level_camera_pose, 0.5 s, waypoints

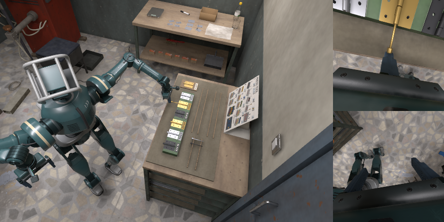R -528 967 348, 0 100 0, -60 0 -80, 110. L 89 1269 1073, 23 97 -7, -28 0 -96, 0. Base. Camera 1317, 4 79 61, 100 -5 0
R368742337500600500440500420110 L522817518523597493472500404000 B500500500

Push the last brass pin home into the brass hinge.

L534817515525597493472500404000
